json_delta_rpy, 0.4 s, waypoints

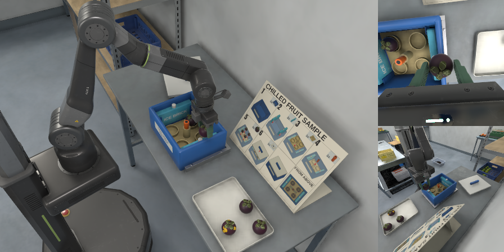R 479 -271 187, 8 -2 -100, -13 -99 0, 52. Base. Camera -70 -905 1130, 40 54 -74, 80 -60 0

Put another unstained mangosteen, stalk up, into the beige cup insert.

{"arm": {"position": {"x": 45.5, "y": 68.2, "z": -19.6}, "rotation": {"roll": 0.3, "pitch": -0.1, "yaw": 0.9}, "grip": 0.44}, "base": {"forward": 0.0, "left": -0.1, "turn_left": 0.0}}
